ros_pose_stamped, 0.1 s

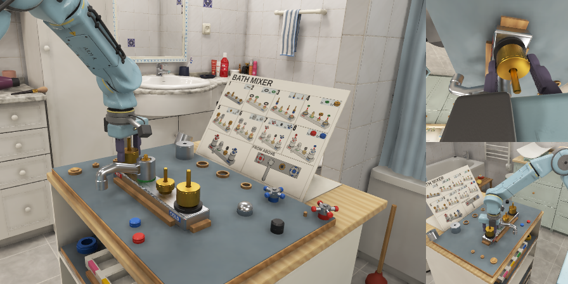R 545 177 886, 0 0 -100, 94 33 0, 46. Base. Camera 188 -541 1179, 64 70 -30, 75 -66 4
pose: {position: {x: 0.5449, y: 0.1769, z: 0.8863}, orientation: {x: -0.580, y: -0.815, z: -0.001, w: 0.001}}
gripper: {position: 0.0460}
base: {forward: 0.0000, left: 0.0000, turn_left: 0.000}

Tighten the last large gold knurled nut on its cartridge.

pose: {position: {x: 0.5442, y: 0.1877, z: 0.8853}, orientation: {x: -0.756, y: -0.655, z: -0.001, w: 0.001}}
gripper: {position: 0.0365}
base: {forward: 0.0001, left: 0.0000, turn_left: 0.000}
